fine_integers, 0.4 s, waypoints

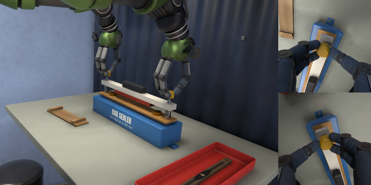R 570 -159 153, -7 2 -100, -97 21 7, 14, tips 0 -16 144, 12 16 146, -12 16 146. L 572 146 154, -7 -1 -100, 98 20 -7, 14, tips 0 15 144, 12 -16 146, -12 -16 147. Base. Camera 83 -554 313, 66 71 -26, 74 -67 7
56959,-15866,15276,19405,-24128,-852,1413,0,-1556,14411,1152,1563,14604,-1151,1571,14643,57209,14568,15381,-19553,-23956,848,1391,0,1528,14419,1152,-1583,14634,-1151,-1563,14684,0,0,0

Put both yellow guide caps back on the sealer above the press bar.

57024,-15786,14620,19506,-24050,-846,0,0,-250,13908,1151,464,14205,-1151,380,14232,57282,14604,14630,-19736,-23831,843,0,0,181,13836,1151,-384,14231,-1152,-175,14186,-10,10,0
